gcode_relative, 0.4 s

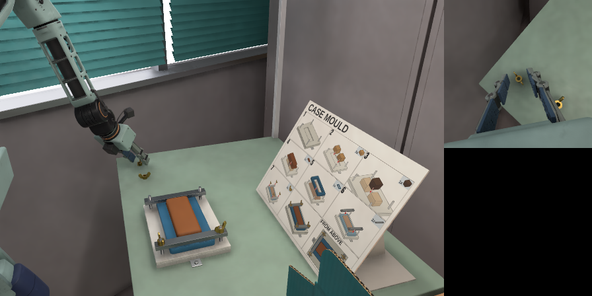R 404 402 31, 40 49 -77, 77 -64 0, 44. Base. Camera 341 -709 568, 28 86 -42, 95 -31 -1

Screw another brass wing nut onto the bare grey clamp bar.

G91 G1 X1.0 Y0.9 Z-4.4
